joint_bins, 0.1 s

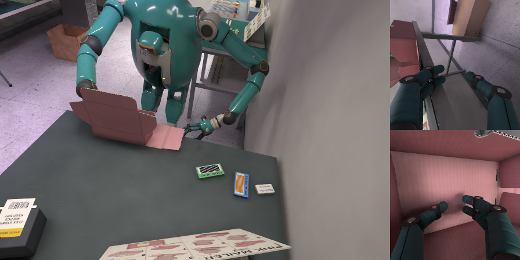R joints 74 12 -51 43 81 -88 -66, 502 31 827, -27 30 -91, -19 91 36, 27, tips 0 -22 145, 12 22 146, -12 22 146. L joints -2 67 -28 97 137 -33 -99, 352 304 756, 45 -73 -52, -27 44 -86, 39, tips 0 29 146, 12 -28 147, -12 -26 146. Torso joints 487. Base. Camera 1112 538 1558, -71 -18 -68, -35 93 12

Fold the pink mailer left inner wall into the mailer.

128 128 128 130 128 128 129 77 128 128 128 128 128 128 128 128 128 126 132 134 131 133 121 124 81 128 128 128 128 128 128 128 128 128 128 128 128 128
